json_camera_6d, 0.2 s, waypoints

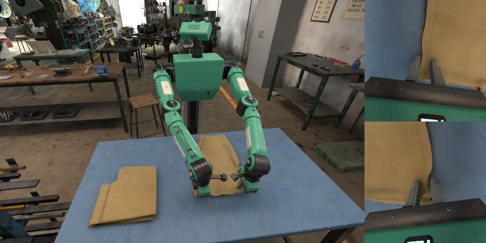R 104 339 857, 14 71 69, 12 68 -73, 20. L 280 330 868, -16 74 65, -11 -67 73, 20. Base. Camera 1564, -1 -84 -54
{"right": {"position": [0.104, 0.339, 0.857], "rotation": [0.983, -0.183, -0.012, 0.117, 0.677, -0.726], "gripper": 0.020}, "left": {"position": [0.280, 0.330, 0.868], "rotation": [-0.981, -0.041, -0.188, -0.112, -0.670, 0.734], "gripper": 0.020}, "base": [0.000, 0.000, 0.000]}

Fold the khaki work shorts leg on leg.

{"right": {"position": [0.104, 0.338, 0.863], "rotation": [0.983, -0.182, -0.016, 0.116, 0.691, -0.713], "gripper": 0.013}, "left": {"position": [0.280, 0.328, 0.872], "rotation": [-0.980, -0.043, -0.194, -0.112, -0.685, 0.720], "gripper": 0.013}, "base": [0.000, 0.000, 0.000]}
